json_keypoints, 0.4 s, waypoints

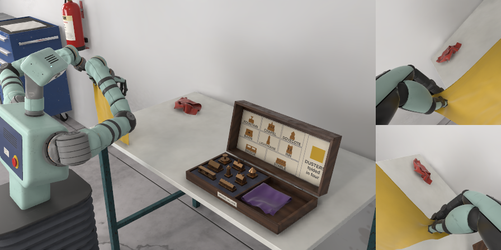R 500 135 257, 9 0 -100, 100 1 9, 0, tips 12 37 105, 19 42 105, 4 42 107. L 497 352 258, 9 0 -100, -100 0 -9, 0, tips 12 -39 103, 19 -44 106, 4 -42 107. Base. Camera -407 -1419 953, 58 69 -43, 76 -65 -3
{"right": {"points": [489.1, 134.3, 376.8, 489.5, 134.6, 256.4, 509.5, 134.9, 258.2], "thumb": [11.9, 37.4, 105.1], "index": [18.5, 41.8, 105.4], "middle": [4.1, 42.0, 106.8]}, "left": {"points": [485.6, 352.4, 377.8, 486.7, 352.3, 257.4, 506.6, 352.4, 259.2], "thumb": [11.6, -38.9, 103.5], "index": [18.7, -43.5, 106.0], "middle": [4.0, -41.5, 106.8]}, "base": [0.0, 0.0, 0.000]}

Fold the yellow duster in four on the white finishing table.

{"right": {"points": [486.0, 133.1, 395.8, 480.9, 133.4, 275.5, 500.9, 133.5, 276.4], "thumb": [16.2, 67.6, 90.1], "index": [15.0, 22.0, 94.8], "middle": [4.2, 29.5, 99.4]}, "left": {"points": [484.2, 352.8, 396.4, 479.7, 352.9, 276.1, 499.7, 353.0, 277.0], "thumb": [15.9, -62.8, 90.5], "index": [15.4, -23.1, 95.9], "middle": [4.3, -29.2, 100.2]}, "base": [0.0, 0.1, 0.000]}
